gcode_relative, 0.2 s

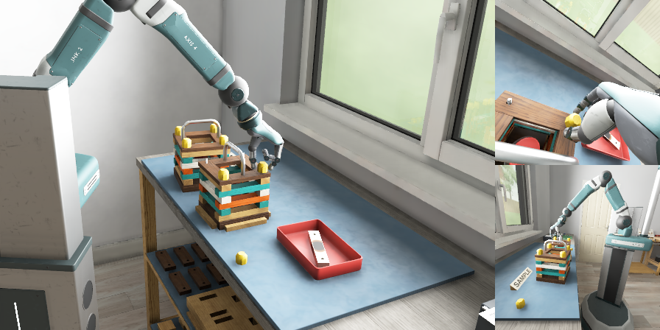R 271 -507 175, 8 13 -99, 20 -97 -11, 18, tips 14 23 125, 16 68 126, 6 43 74. Base. Camera -1036 -507 714, 92 3 -38, 4 -100 3

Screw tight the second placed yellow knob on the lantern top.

G91 G1 X1.1 Y0.5 Z0.1 A-3.0 B11.8 C21.6 S7.9
M100 (thumb) 1.0 9.3 -0.1
M100 (index) 0.2 -5.8 0.0
